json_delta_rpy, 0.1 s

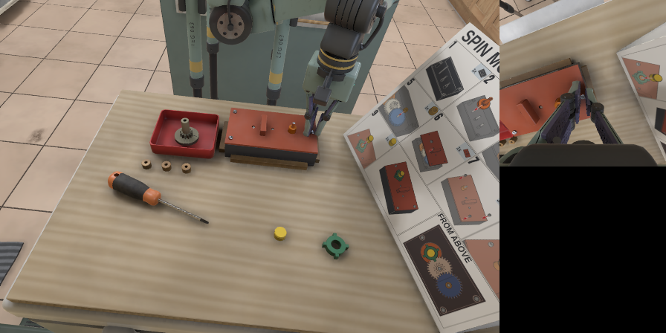R 541 234 79, 0 0 -100, 26 97 0, 7. Base. Camera 1032 135 516, -63 -3 -78, -14 99 7

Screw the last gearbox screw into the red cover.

{"arm": {"position": {"x": 0.7, "y": 1.0, "z": -0.1}, "rotation": {"roll": 0.0, "pitch": 0.1, "yaw": -12.9}, "grip": 0.00}}
